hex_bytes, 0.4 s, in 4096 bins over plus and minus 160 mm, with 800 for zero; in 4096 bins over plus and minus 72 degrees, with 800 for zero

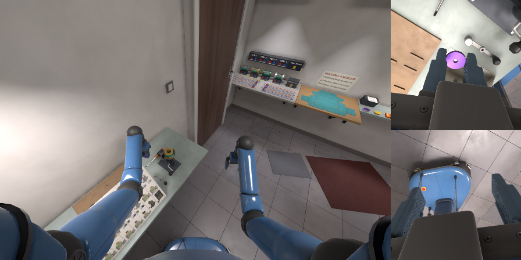R 235 728 392, 0 100 0, 100 0 -2, 94. L -329 764 496, 0 100 0, 98 0 -21, 27. Base. Camera 962, 0 72 69, 100 0 0

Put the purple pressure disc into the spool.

8008008008008008000009F0CDE654803807733C88800800800
